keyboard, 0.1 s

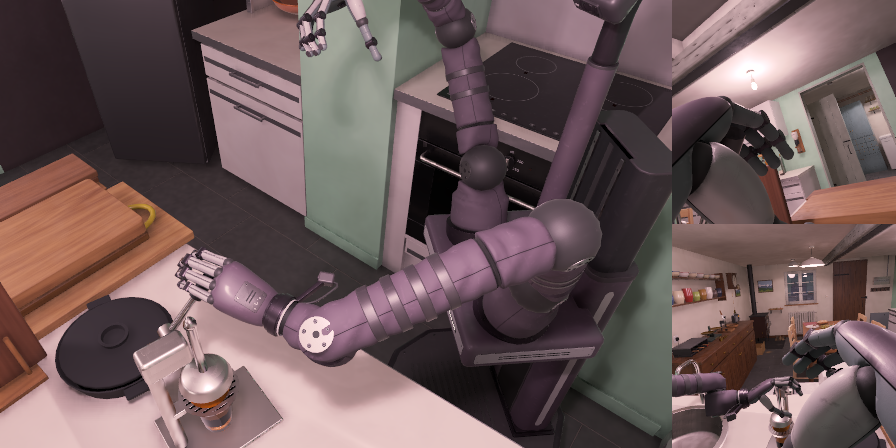R 27 392 882, 20 64 -75, -76 -38 -52, 114, tips 15 -24 137, 21 109 141, 4 109 141, -13 110 136, -28 111 118. L -208 659 585, -67 51 54, 58 81 -5, 62, tips 15 -4 140, 22 -82 141, 3 -82 140, -12 -80 136, -27 -83 121. Camera 953, 0 68 74, 100 -1 0

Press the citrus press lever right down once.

R> d1 L> f4 k1 j2 x15 index 0 2 0 middle 0 1 0
